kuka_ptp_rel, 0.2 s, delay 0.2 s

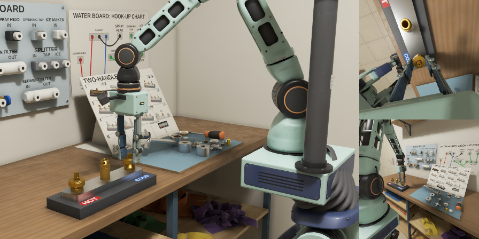R joints -32 23 -1 110 1 47 -58, 416 235 93, 0 1 -100, 100 -3 0, 40. Torso joints 272. Base. Camera -403 1182 467, 55 -81 -21, -82 -57 1

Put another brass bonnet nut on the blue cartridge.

PTP_REL {A1 -3.60, A2 0.18, A3 -4.37, A4 0.15, A5 2.38, A6 -0.14, A7 21.20}
GRIP(30.1)
